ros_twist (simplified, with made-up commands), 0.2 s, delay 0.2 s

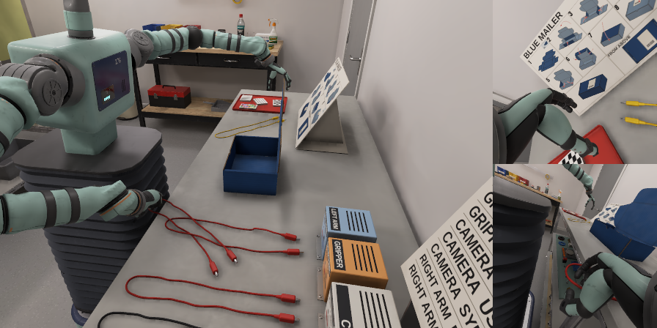R 230 -187 -15, -26 33 -91, 57 81 13, 13, tips 14 21 90, 15 57 91, 6 37 63. L 557 578 131, 1 -1 -100, -100 -7 -1, 67, tips 12 1 105, 18 -79 105, 3 -79 106. Base. Camera 584 -822 532, -11 86 -50, 99 13 1

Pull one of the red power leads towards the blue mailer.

right_twist: {linear: {x: 0.000, y: 0.000, z: 0.000}, angular: {x: 0.00, y: 0.00, z: 0.00}}
right_gripper: {position: 0.004}
right_thumb: {thumb_x: 0.000, thumb_y: 0.000, thumb_z: 0.000}
right_index: {index_x: 0.000, index_y: -0.017, index_z: 0.001}
right_middle: {middle_x: 0.000, middle_y: 0.000, middle_z: 0.000}
left_twist: {linear: {x: 0.000, y: 0.000, z: 0.000}, angular: {x: 0.00, y: 0.00, z: 0.00}}
left_gripper: {position: 0.067}
left_thumb: {thumb_x: 0.000, thumb_y: 0.000, thumb_z: 0.000}
left_index: {index_x: 0.000, index_y: 0.000, index_z: 0.000}
left_middle: {middle_x: 0.000, middle_y: 0.000, middle_z: 0.000}
cmd_vel: {linear: {x: 0.000, y: 0.000}, angular: {z: 0.00}}
